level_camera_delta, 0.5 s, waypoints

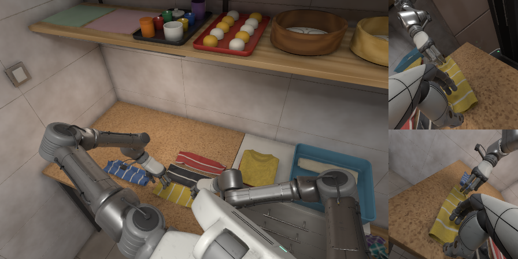R -13 969 548, -5 100 2, -91 -5 41, 49, tips 13 18 134, 25 84 135, 7 83 135, -11 43 72. L -222 969 641, 4 100 -3, -91 5 41, 50, tips 13 -18 134, 26 -84 135, 6 -84 135, -11 -44 71. Base. Camera 1806, -4 69 72, 100 5 0

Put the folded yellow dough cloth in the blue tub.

R500523500500500500499t500500500i500499500m500499500r500500500 L501524501500500500501t500500500r500500500 B500500500
